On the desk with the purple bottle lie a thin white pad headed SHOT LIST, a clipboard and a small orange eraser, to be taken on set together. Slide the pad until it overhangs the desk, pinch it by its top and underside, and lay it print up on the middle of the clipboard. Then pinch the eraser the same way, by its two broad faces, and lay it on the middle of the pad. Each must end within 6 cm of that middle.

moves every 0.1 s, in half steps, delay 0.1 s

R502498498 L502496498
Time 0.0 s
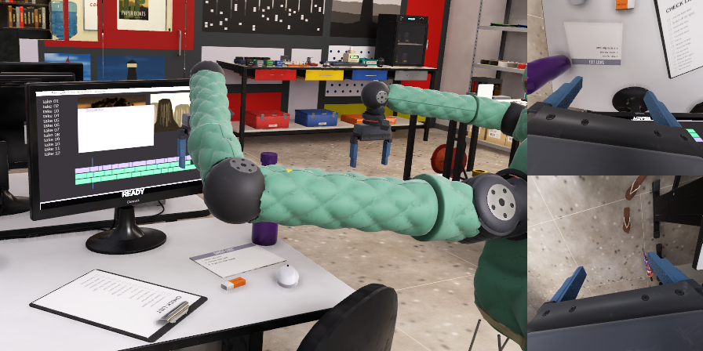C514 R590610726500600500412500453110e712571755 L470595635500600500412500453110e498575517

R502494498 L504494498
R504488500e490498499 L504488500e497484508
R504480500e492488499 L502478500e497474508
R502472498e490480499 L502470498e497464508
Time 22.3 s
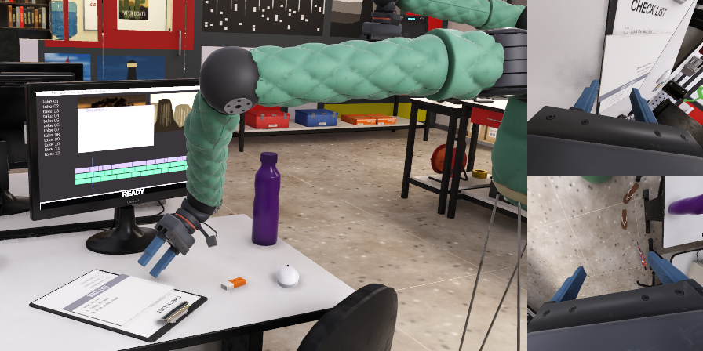C514 R589535726500600500412500453110e712496755 L443649593445568452471431434056e494527526

R504496498
hold
hold
L502496498
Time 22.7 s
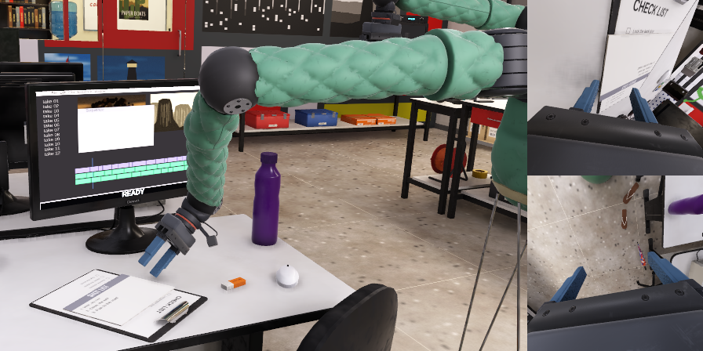C514 R589535726500600500412500453110e712496755 L443649592445569452471431434056e494527525

L504486500
L510472505
L521450510500502498500
L539428515505504492500
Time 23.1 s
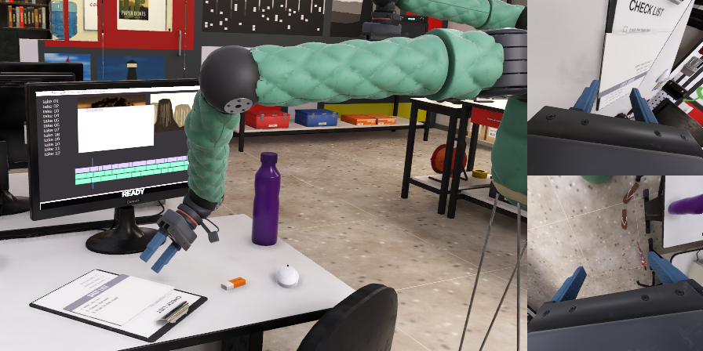C514 R589535726500600500412500453110e712496755 L445644594445569452470431434056e495526523

L559432514511506483495
L578462508516512473500
L586488502521516465494
L588500501523516462500
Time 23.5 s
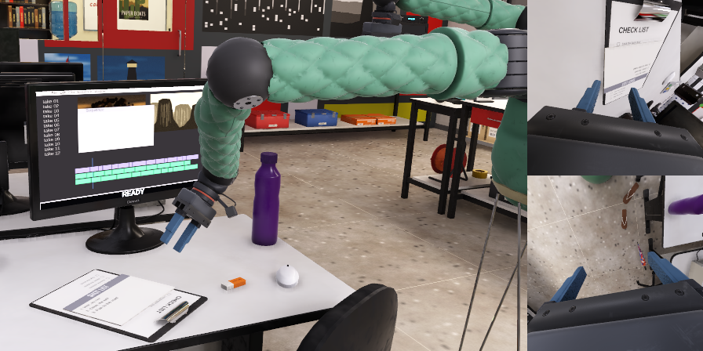C514 R590535726500600500412500453110e712496755 L460635596456583465453446430047e500522508

L588504501525516462495
L590504501525516462500e530494450
L592504501525518460496e528500452
L590504501525518462500e525500460
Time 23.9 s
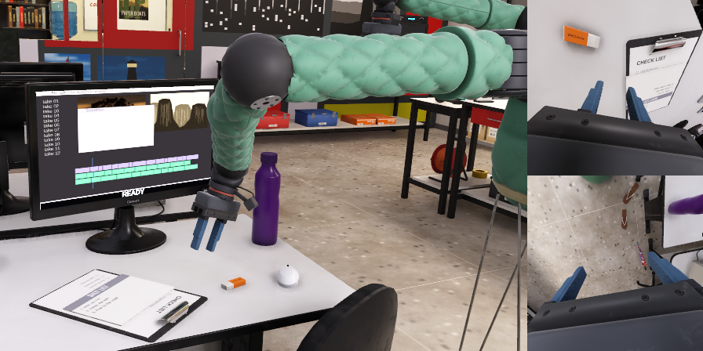C514 R589535726500600500412500453110e712496755 L479637596479597486433475430038e508521495

L582518500523514466500e516500475
L566536499518512471500
L542550499511508481500
L520556499
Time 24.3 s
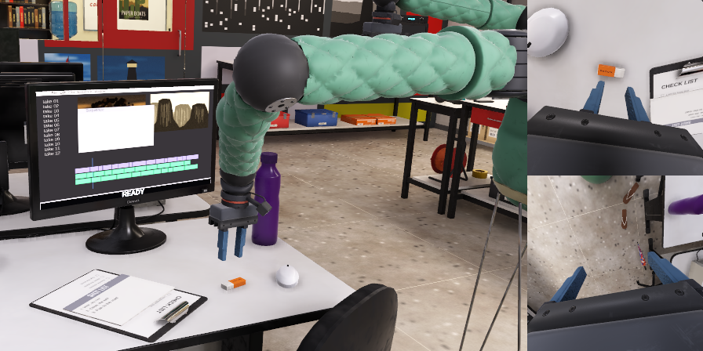C514 R590535726500600500412500453110e712496755 L493644596498600500424499435038e510520491

L506548500
L504532500
L504516496
hold
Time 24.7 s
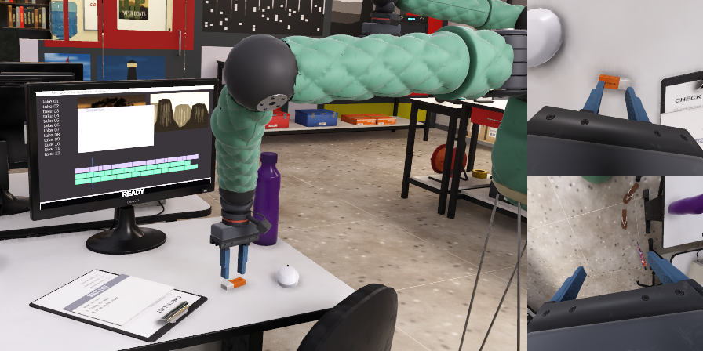C514 R589535726500600500412500453110e712496755 L493652596500600500424500435038e507521495

hold
hold
hold
hold
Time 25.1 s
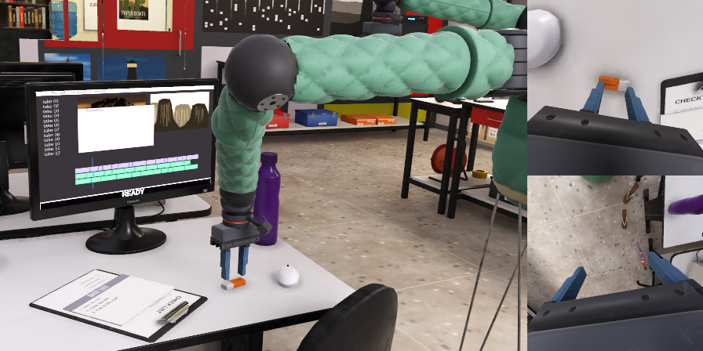C514 R589535726500600500412500453110e712496755 L493652596500600500424500435038e507521496

hold
L502496502
hold
hold
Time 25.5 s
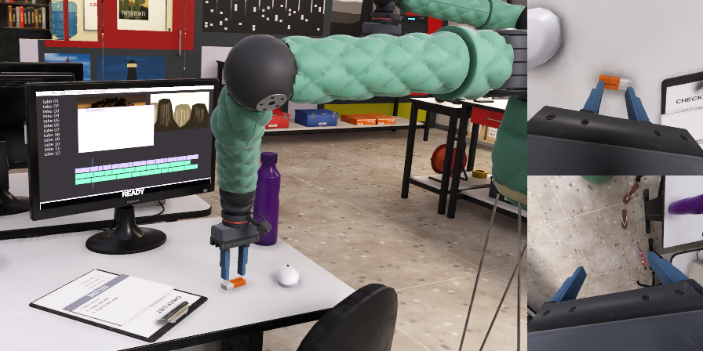C514 R589535726500600500412500453110e712496755 L493652597500600500424500435038e507521496

hold
L504506498500494500500
L504516496500488500500
L504518498500490500500
L504514500
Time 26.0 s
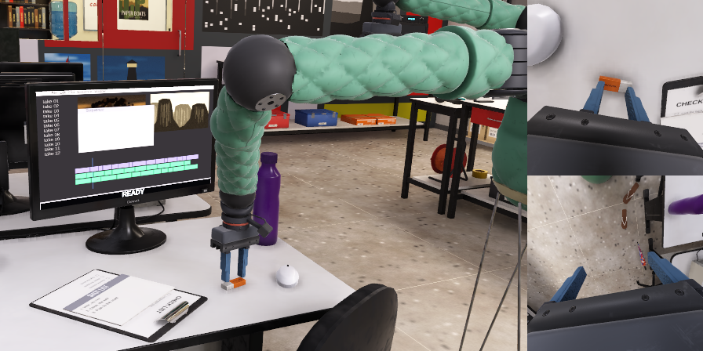C514 R589535726500600500412500453110e712496755 L494655596500600500427500431038e506521498

L508506507500500500500
L513504515500502500500
L522504532500504500500
L531504546500506500500
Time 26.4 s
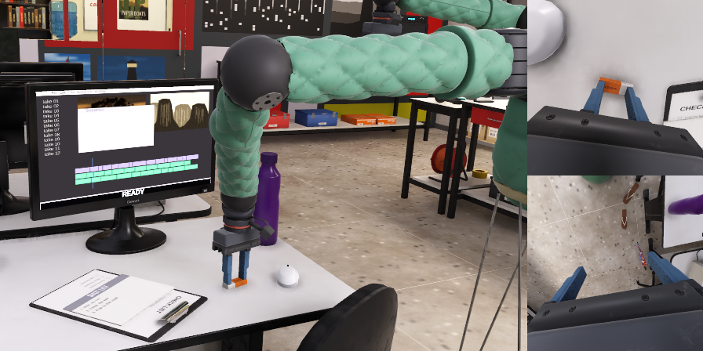C514 R590535726500600500412500453110e712496755 L495656598500600500428500431037e505522500

L536504555500508500500
L538504557500508500500
L540504557500508500500
L542504557500508500500
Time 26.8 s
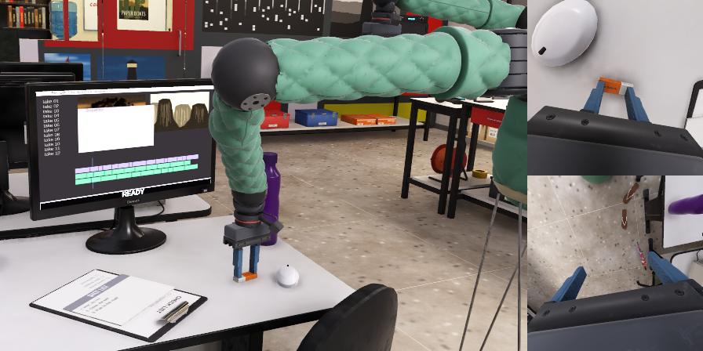C514 R589535726500600500412500453110e712496755 L502656611500600500424500435037e499524512

L542504553500506500500
L546504554500506500500e472508574
L548504554500506500500
L548504552500506500500
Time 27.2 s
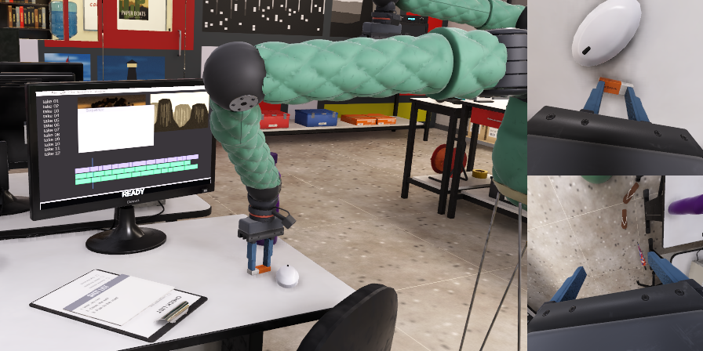C514 R589535726500600500412500453110e712496755 L510656621500600500421500439037e496525521

L553504546
L553504544500502500500
L555504542500502500500
L557504540
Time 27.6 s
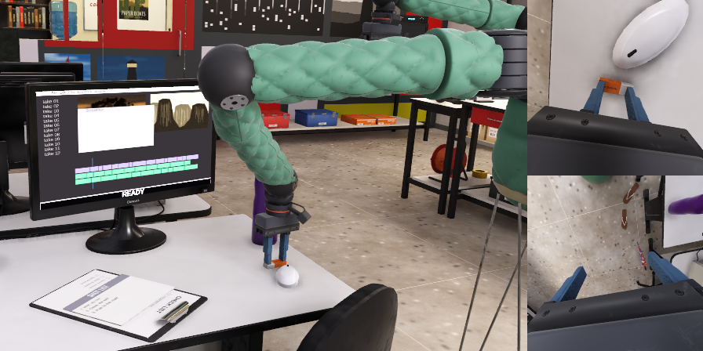C514 R589535726500600500412500453110e712496755 L520656632500600500419500441037e492527533

L559504539e487510573
L559504537
L557504536
L556504532
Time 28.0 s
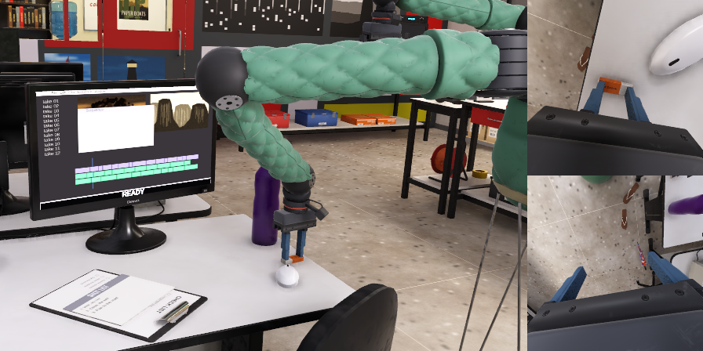C514 R589535726500600500412500453110e712496755 L533656642500600500419500441037e490530549

L542504523
L527504512
L514504503
hold
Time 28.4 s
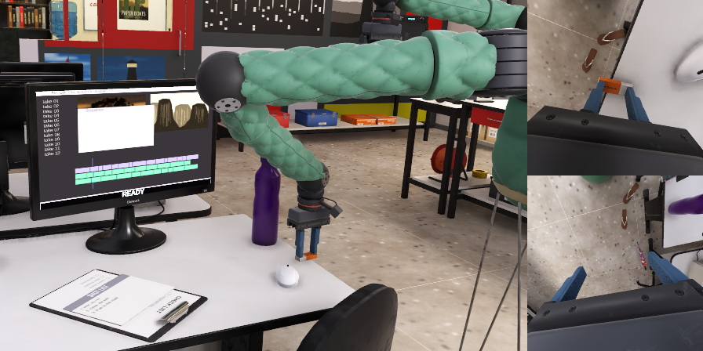C514 R589535726500600500412500453110e711496755 L540656647500600500419500441038e489531554

hold
L504486498
L506466498498500502500
L514450503491500513500e497486538
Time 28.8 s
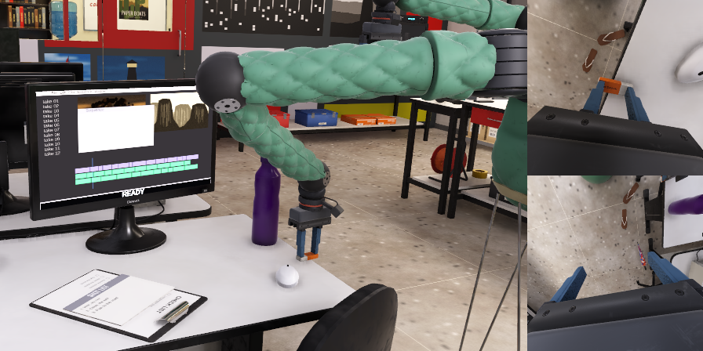C514 R589535726500600500412500453110e712496755 L541654647500600500419500441038e489531553

L519446507482500527504
L525460512475500536500
R504498500 L525474514471500540507
L525482516469500540500
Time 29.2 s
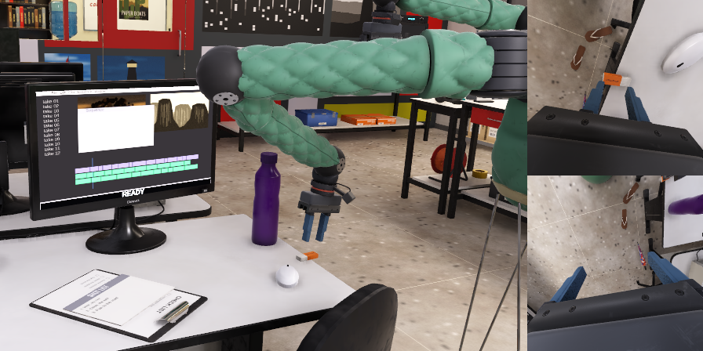C514 R589535726500600500412500453110e712496755 L545645649480597486422475443045e489530574

L525484516469500540504e524514658
L525486514471500540500e533514655
L523490514471500542500e541522649
R502496496 L517510509471500540500e548536636
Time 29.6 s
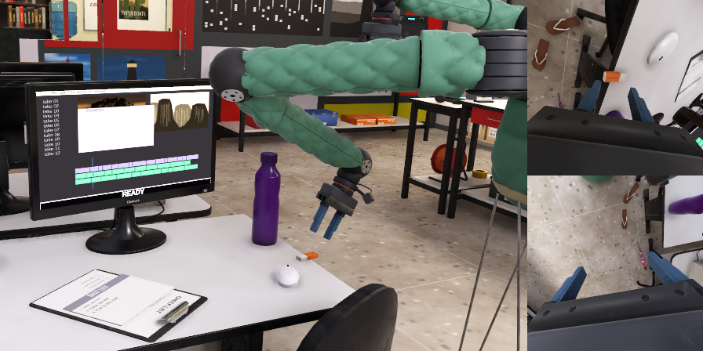C514 R589535726500600500412500453110e712496755 L549642652453581466434442452049e495533604

R502496496 L510534507473500538500e551548620
L498554500478500530500e549558592
R502498498 L492560493482500523500e539554563
L493548491489500515500
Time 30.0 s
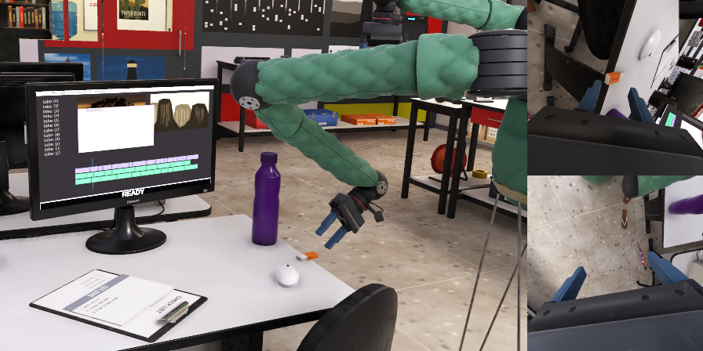C514 R590535726500600500412500453110e711496755 L550651653435559452452419465049e504543624

L496532496493500510500
L498512498
L502502498500500502500
hold
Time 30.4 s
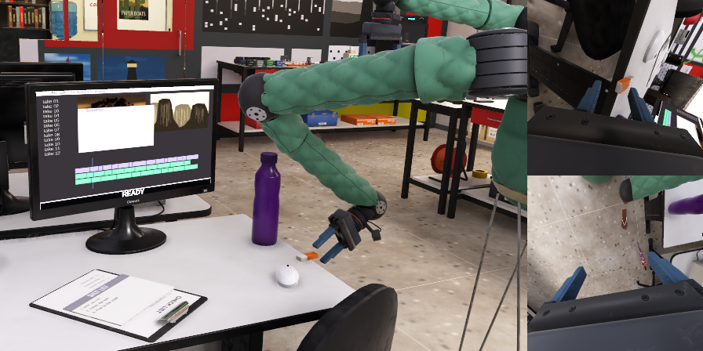C514 R589535726500600500412500453110e711496755 L549657652432553450457415469049e506547626

hold
L494496494
L487496487
L477496482
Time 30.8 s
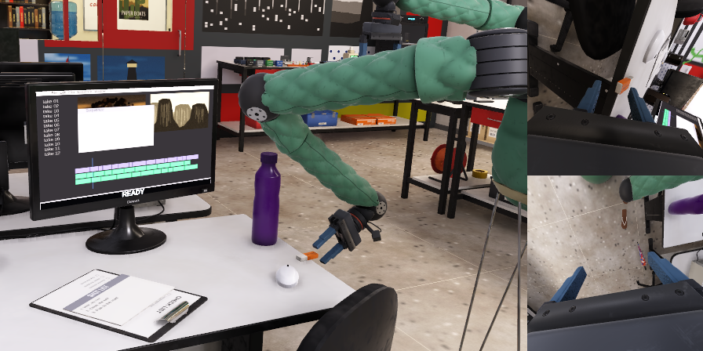C514 R589535726500600500412500453110e711496755 L548657651431553450458415469049e506546625

L472496478
L475496480
L483494485500500500490
L494480494e496484500
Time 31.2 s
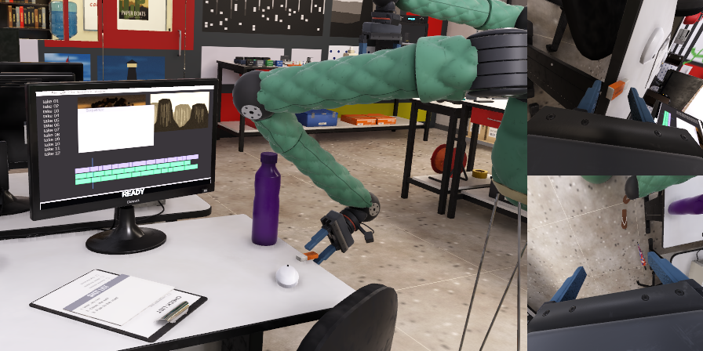C514 R589535726500600500412500453110e711496755 L542657647432553450457415469049e502545619

L502466500500500500476
L502462500
L498466496500500500476
L500482498
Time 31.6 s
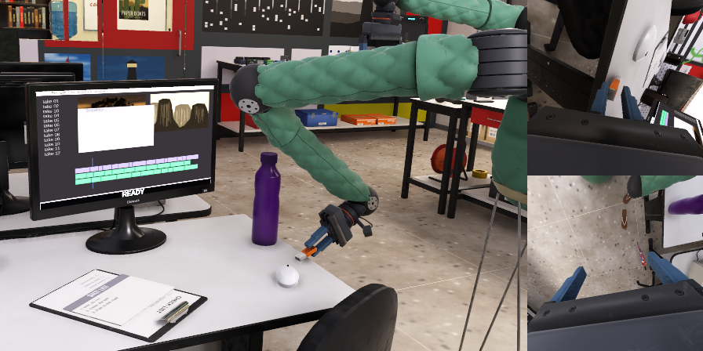C514 R589535726500600500412500453110e711496755 L541651647432553450457415469014e501540618

L504498500
L506502500
hold
hold
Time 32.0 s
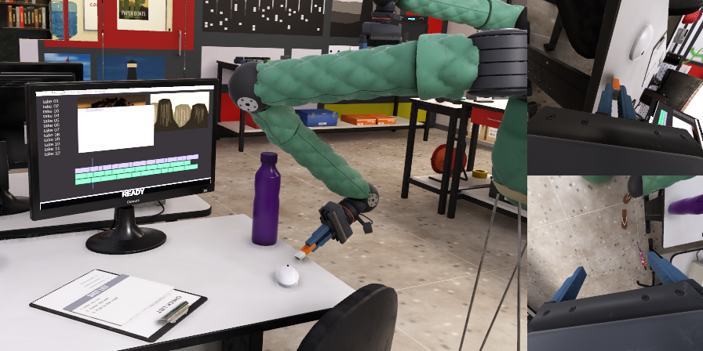C514 R589535726500600500412500453110e711496755 L541651647432553450457415468011e501540618

hold
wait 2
L502478500
L498456498
L481440483e482458473
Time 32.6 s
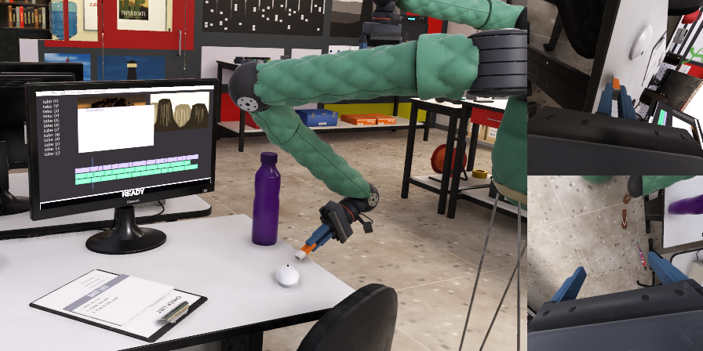C514 R589535726500600500412500453110e711496755 L541648647432553450457415468011e500538616

L458436465e475448452
L434454449e469452428
L418482438e472468418
L411494433e475476410
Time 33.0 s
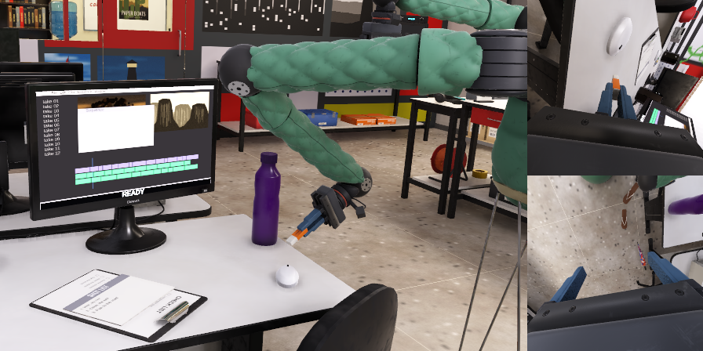C514 R590535726500600500412500453110e711496755 L530638639432554450457416468011e493527600

L411494433e479476408
L413494435e483482404
L414494437e487506383
L415494435e492522365
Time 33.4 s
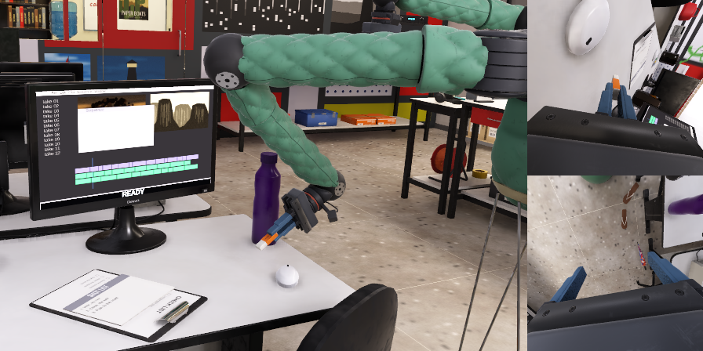C514 R589535726500600500412500453110e712496755 L510637625432554450457416468011e489524575

L411494431e500522366
L411494433e507520372
L411494433e513514383
L409494431e518512397
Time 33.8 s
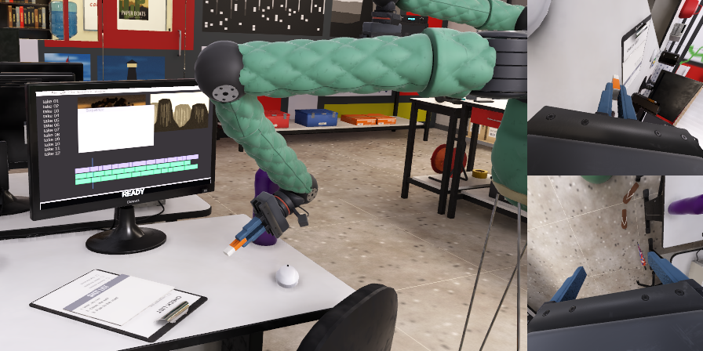C514 R589535726500600500412500453110e712496755 L490637610432554450457416468011e490527544

L413492435e518504413
L411492433e517494427
L411494435
L411494435
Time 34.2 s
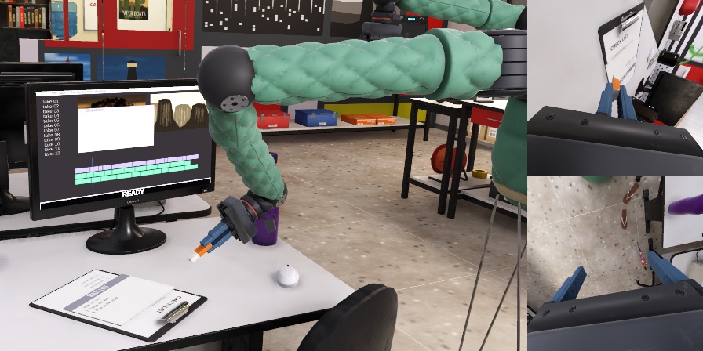C514 R589535726500600500412500453110e712496755 L470636596432553450457415469011e495526524

L413492433
L411492433
L411494433
L414498437
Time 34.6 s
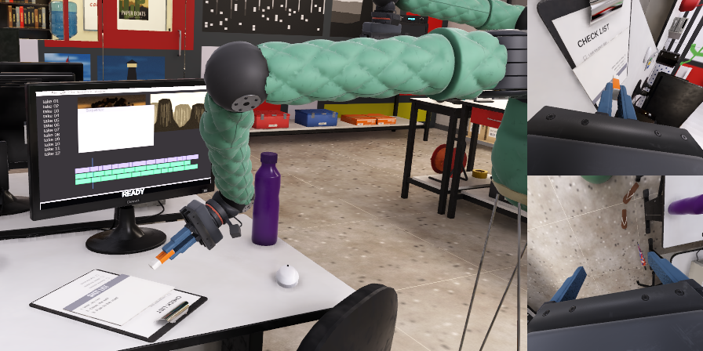C514 R589535726500600500412500453110e712496755 L450636581432553450457415469011e499524511

L422504440
L445522458
L470538478
L489536491
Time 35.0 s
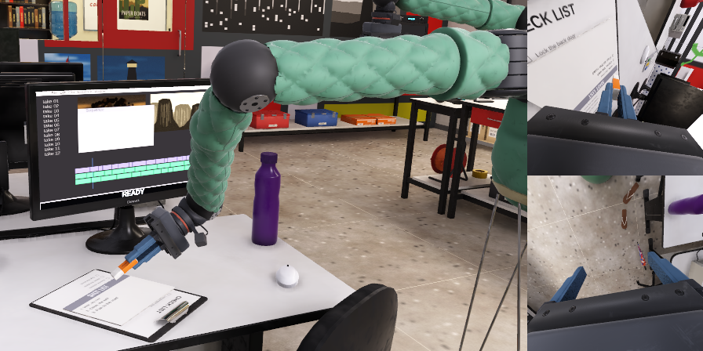C514 R589535726500600500412500453110e712496755 L435640571432553450457415469011e500524510

R504498500 L500524498
L504510500
L504500498
R504496496
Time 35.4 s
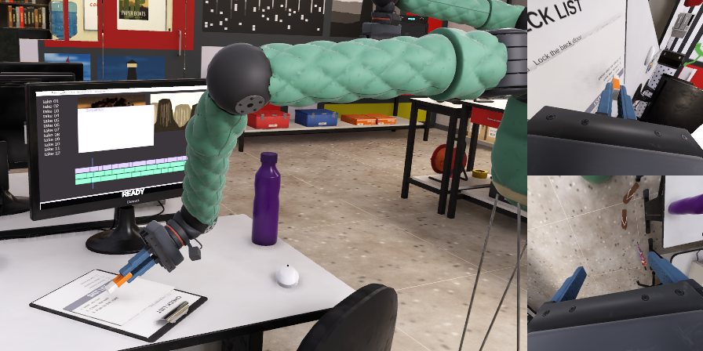C514 R589535726500600500412500453110e712496755 L434645570432553450457415469011e499525512

hold
hold
L502504500
L502512500
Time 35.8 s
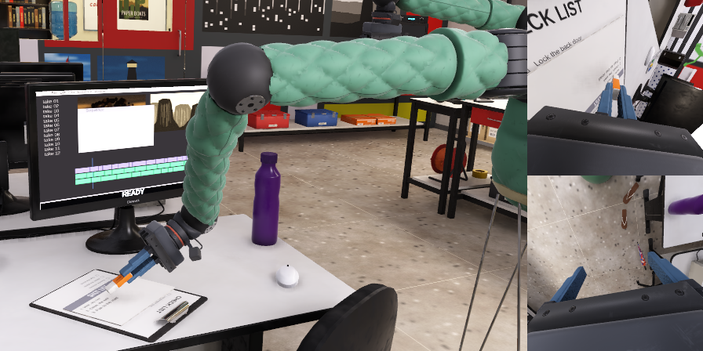C514 R589535726500600500412500453110e712496755 L434645570432553450457415468011e499525512

L502516500
L504514500500500500515
R504496498 L504506500
hold
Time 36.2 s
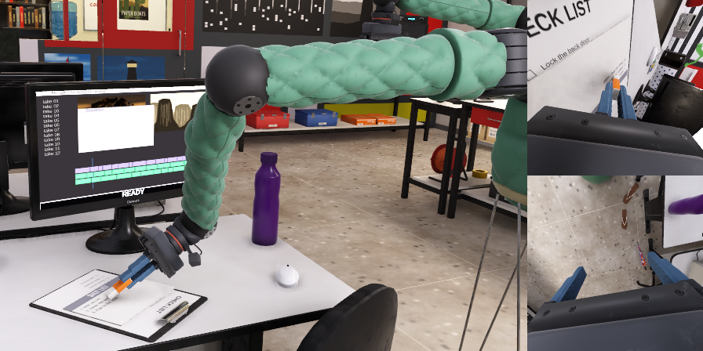C514 R589535726500600500412500453110e712496755 L434649570432553450457415469024e498526515

L502496498
L502496498500500500512
hold
L500496498502500498508
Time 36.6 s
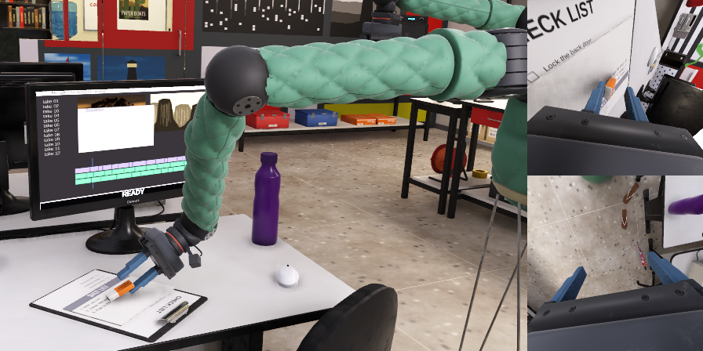C514 R590535726500600500412500453110e712496755 L434649570432553450457415469038e498526515

L504498500509500489500
L510498503516500479500
L517498509520500475500
L521498514518500477500
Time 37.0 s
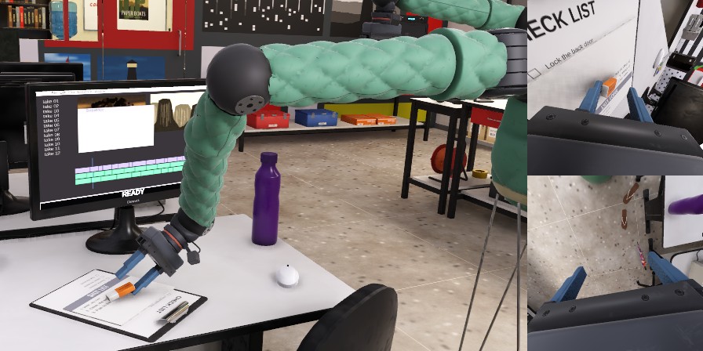C514 R589535726500600500412500453110e712496755 L435650570438564454449423462046e500524509

L519498513511500487500
L514496507
L508496505
hold
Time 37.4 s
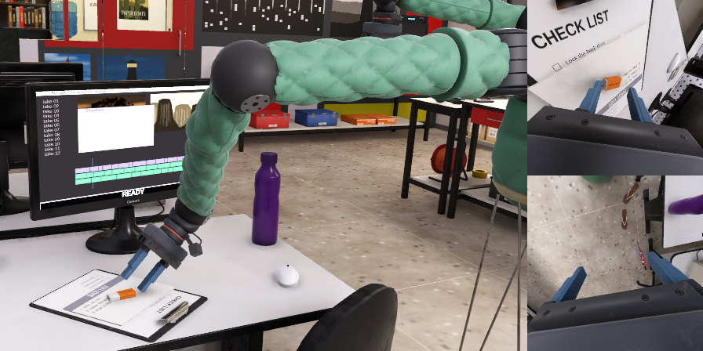C514 R589535726500600500412500453110e712496755 L438650573444572459443430457046e501524508

hold
R504496498
hold
hold
L502494498
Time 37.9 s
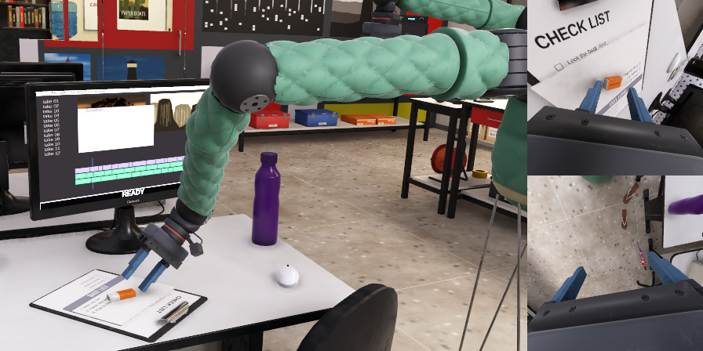C514 R589535726500600500412500453110e712496755 L438650573444572459443430457046e501524508

hold
hold
L504496500
hold
hold
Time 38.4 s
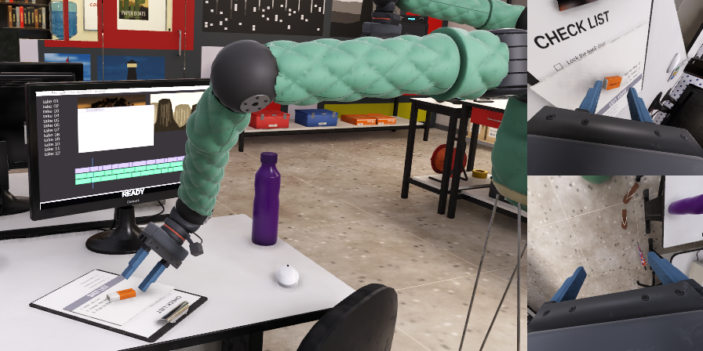C514 R589535726500600500412500453110e712496755 L439650573444572459443430457046e501524507

L506482502
L512464505500500500503
L519440509
L525418514500500500516
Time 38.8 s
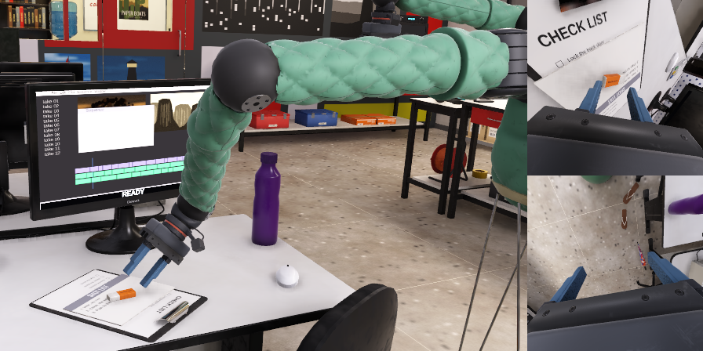C514 R589535726500600500412500453110e712496755 L440645574444572459442430457047e503522503

L525406514
L521402512500500500513
L517404511
L515410509498500500505
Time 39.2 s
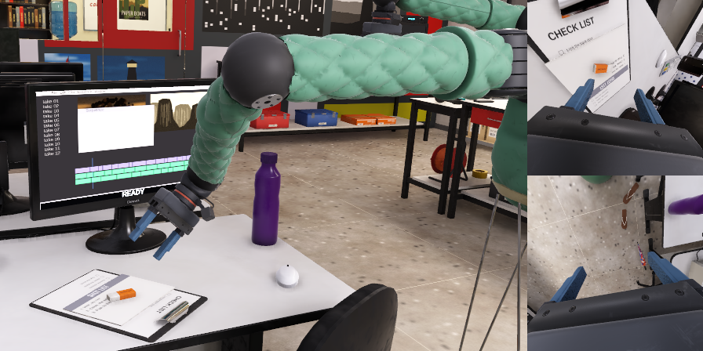C514 R590535726500600500412500453110e712496755 L445625577444572460442431457075e508519494

L512432505e507502490
L510454505e504506498
L506476500
L502490500
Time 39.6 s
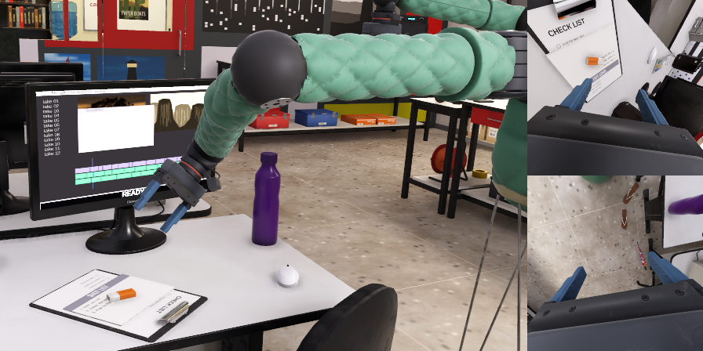C514 R589535726500600500412500453110e712496755 L447612579444572459442431458080e510519490

hold
hold
hold
hold
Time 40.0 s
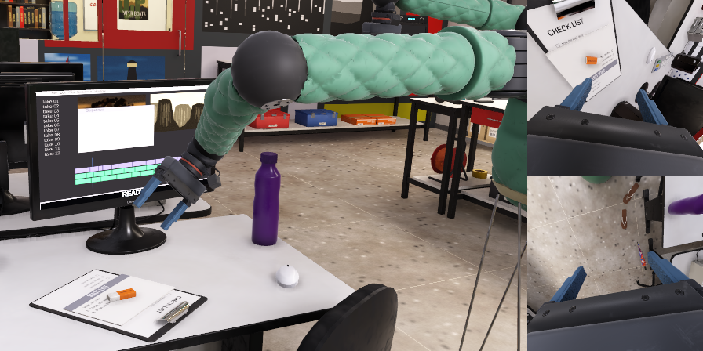C514 R589535726500600500412500453110e712496755 L447612579444572459442431458080e510519491

hold
hold
hold
hold
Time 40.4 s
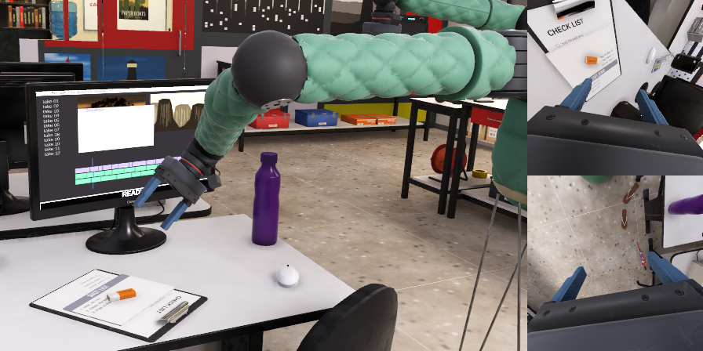C514 R589535726500600500412500453110e712496755 L447612579444572459442431458080e510519490

hold
hold
hold
hold
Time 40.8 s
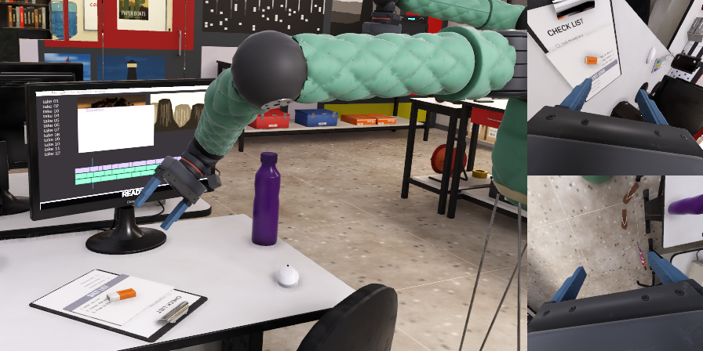C514 R589535726500600500412500453110e712496755 L447612579444572459442431458080e510519490

done
